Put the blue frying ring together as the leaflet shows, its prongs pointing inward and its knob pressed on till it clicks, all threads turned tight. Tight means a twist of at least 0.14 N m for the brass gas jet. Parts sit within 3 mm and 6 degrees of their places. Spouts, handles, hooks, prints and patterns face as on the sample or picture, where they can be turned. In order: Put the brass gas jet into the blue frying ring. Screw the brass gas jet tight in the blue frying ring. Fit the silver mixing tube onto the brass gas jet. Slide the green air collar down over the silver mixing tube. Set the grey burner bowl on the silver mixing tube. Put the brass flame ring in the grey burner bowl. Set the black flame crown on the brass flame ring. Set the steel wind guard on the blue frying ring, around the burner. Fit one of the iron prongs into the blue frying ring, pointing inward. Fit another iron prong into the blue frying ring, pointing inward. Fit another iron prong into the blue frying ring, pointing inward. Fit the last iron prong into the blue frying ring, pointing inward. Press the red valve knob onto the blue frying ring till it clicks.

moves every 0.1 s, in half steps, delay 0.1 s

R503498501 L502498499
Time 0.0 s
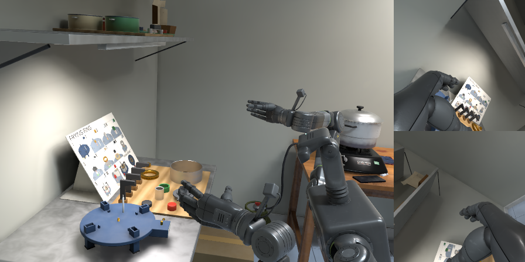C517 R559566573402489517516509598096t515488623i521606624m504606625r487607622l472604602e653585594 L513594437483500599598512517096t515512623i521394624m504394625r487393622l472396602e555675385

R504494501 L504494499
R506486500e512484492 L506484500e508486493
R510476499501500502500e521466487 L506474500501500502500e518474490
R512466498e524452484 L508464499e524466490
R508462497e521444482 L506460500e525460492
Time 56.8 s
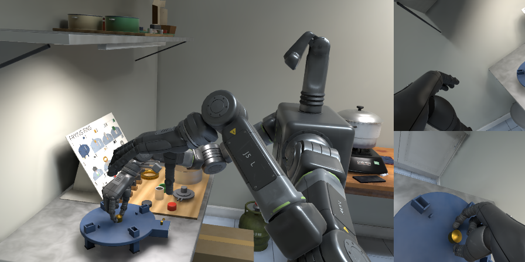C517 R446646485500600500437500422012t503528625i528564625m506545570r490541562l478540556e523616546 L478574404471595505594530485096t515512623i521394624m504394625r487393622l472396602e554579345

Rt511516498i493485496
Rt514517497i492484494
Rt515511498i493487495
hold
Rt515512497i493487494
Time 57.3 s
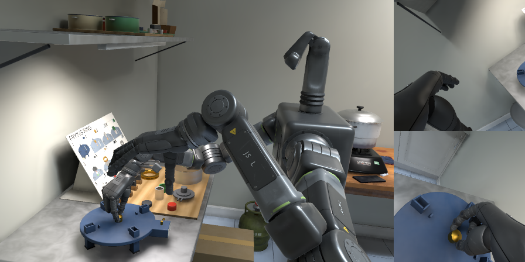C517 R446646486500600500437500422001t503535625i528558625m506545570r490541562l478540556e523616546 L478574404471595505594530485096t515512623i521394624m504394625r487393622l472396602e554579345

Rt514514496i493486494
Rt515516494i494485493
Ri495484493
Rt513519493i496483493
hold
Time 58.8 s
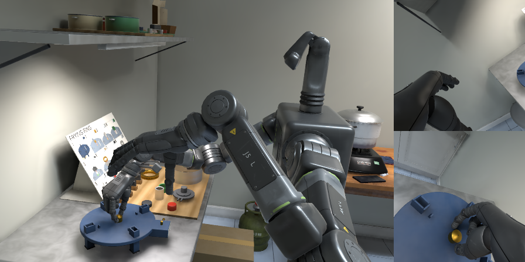C517 R446646485500600500437500422009t501530625i530563625m506545570r490541562l478540556e523616546 L478574404471595505594530485096t515512623i521394624m504394625r487393622l472396602e554579345

Rt513516497i492483494
Rt515511498i493487495
hold
Rt515512497i493487494
Rt514514496i493486494
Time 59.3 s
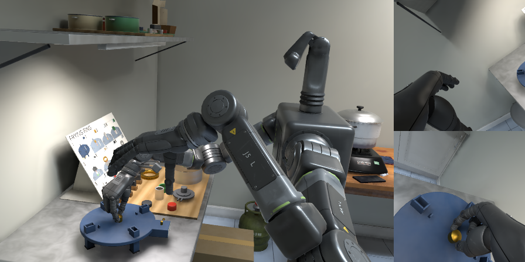C517 R446646485500600500437500422003t505533625i527559625m506545570r490541562l478540556e523616546 L478574404471595505594530485096t515512623i521394624m504394625r487393622l472396602e554579345

Rt514515495
Rt513517494i494484493
Rt513518493
Rt511520493i497483493
hold
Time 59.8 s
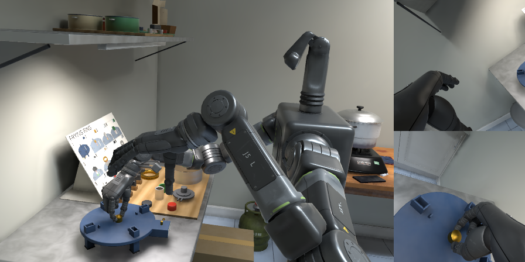C517 R446646485500600500437500422010t513529625i519562625m506545570r490541562l478540556e523616546 L478574404471595505594530485096t515512623i521394624m504394625r487393622l472396602e554579345

Rt502500500i498501500
Rt501497499i499504500
Rt501496500i500504500
R503498501t497497500i502503500
Rt491500500i509500500
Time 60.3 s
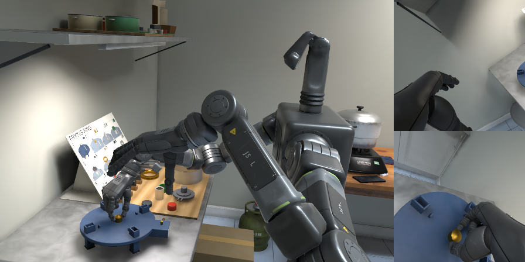C517 R446646486500600500437500422014t517526624i515566625m506545570r490541562l478540556e523616546 L478574404471595505594530485096t515512623i521394624m504394625r487393622l472396602e554579345

Rt485504500i513496500
Rt486507500i513493500
Rt493509499i506492499
Rt504512499i498489498
Rt511516498i492484495
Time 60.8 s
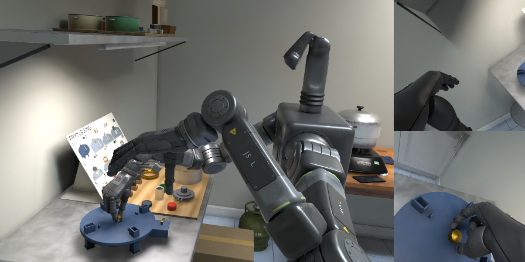C517 R446646485500600500437500422007t500531625i531561625m506545570r490541562l478540556e523616546 L478574404471595505594530485096t515512623i521394624m504394625r487393622l472396602e554579345

Rt513516497i492484494
Rt515511498i494487495
Ri494487495
Rt515512497i493487494
Rt514514495i492486493
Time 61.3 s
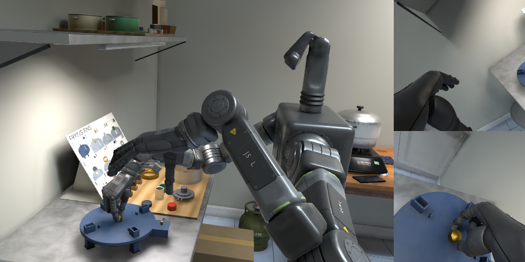C517 R446646486500600500437500422003t505534625i528559625m506545570r490541562l478540556e523616546 L478574404471595505594530485096t515512623i521394624m504394625r487393622l472396602e554579345

Rt514515495
Rt514517494i495484493
Ri496483493
Rt511520493
Ri500482494
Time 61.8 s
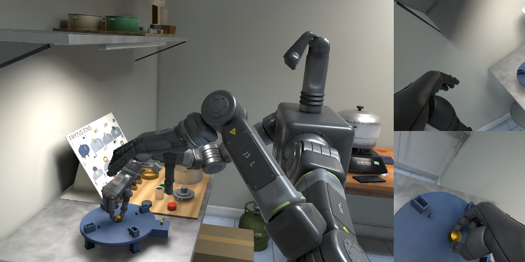C517 R446646486500600500437500422009t514529625i518563625m506545570r490541562l478540556e523616546 L478574404471595505594530485096t515512623i521394624m504394625r487393622l472396602e554579345

Rt501498499i500502500
Rt499495499i499505500
R504498499t497495500i500504500
Rt492498500i506502500
Rt487502500i512498500
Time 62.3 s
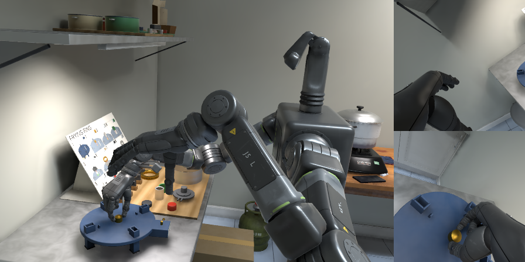C517 R446646485500600500437500422015t517526624i515567625m506545570r490541562l478540556e523616546 L478574404471595505594530485096t515512623i521394624m504394625r487393622l472396602e554579345

Rt485507500i514494500
Rt490508500i510492500
Rt500511500i502490499
Rt509515498i494485496
Rt513517497i491483494
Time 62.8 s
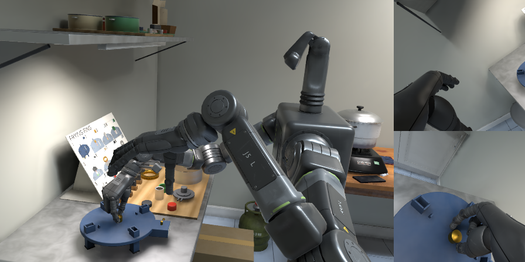C517 R446646485500600500437500422004t501533625i531559625m506545570r490541562l478540556e523616546 L478574404471595505594530485096t515512623i521394624m504394625r487393622l472396602e554579345

Rt515511498i493487495
Ri493487495
Rt515512497i493487494
Rt515514495i493486493
Rt515516495i494486493
